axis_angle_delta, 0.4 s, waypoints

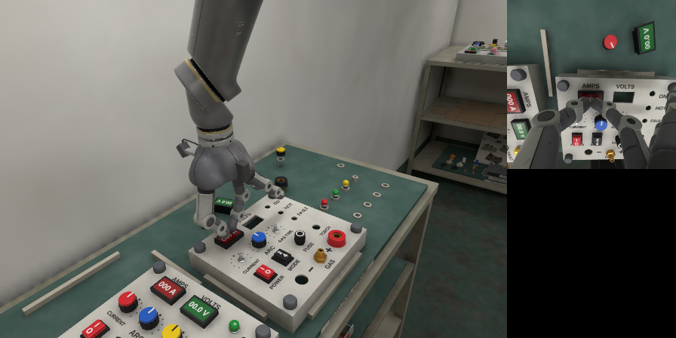R 583 152 95, 0 -4 -100, 0 -100 4, 0, tips 0 -14 176, 30 124 157, 0 8 178, -30 124 157. Base. Camera 179 510 501, 60 -65 -48, -75 -66 -5

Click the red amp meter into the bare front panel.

position: -0.1 0.0 -1.1; thumb: 0.0 0.5 -0.2; index: 0.0 -0.4 0.4; middle: 0.0 -0.9 -0.3; ring: 0.0 -0.3 0.2
base: 0.0 0.0 0.0
